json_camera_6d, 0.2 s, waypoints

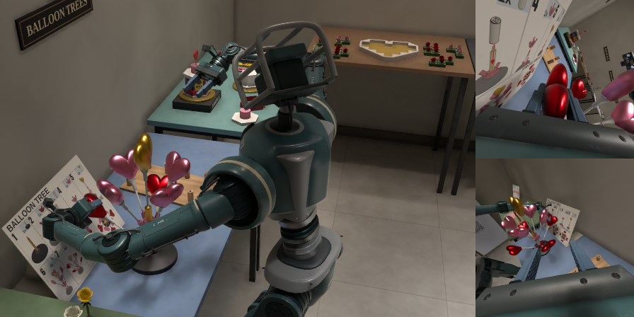R -155 -235 1935, -63 69 -34, -72 -35 60, 57. L -453 154 1752, 29 -18 94, 68 -66 -33, 36. Base. Camera 1217, 1 -86 -51
{"right": {"position": [-0.155, -0.235, 1.935], "rotation": [-0.298, -0.626, -0.721, -0.715, -0.354, 0.603], "gripper": 0.057}, "left": {"position": [-0.453, 0.154, 1.752], "rotation": [-0.677, -0.733, 0.069, 0.677, -0.656, -0.335], "gripper": 0.036}, "base": [0.000, 0.000, 0.000]}

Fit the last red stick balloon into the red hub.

{"right": {"position": [-0.155, -0.235, 1.935], "rotation": [-0.298, -0.626, -0.721, -0.715, -0.354, 0.603], "gripper": 0.057}, "left": {"position": [-0.443, 0.162, 1.755], "rotation": [-0.660, -0.750, 0.052, 0.675, -0.621, -0.399], "gripper": 0.034}, "base": [0.000, 0.000, 0.000]}
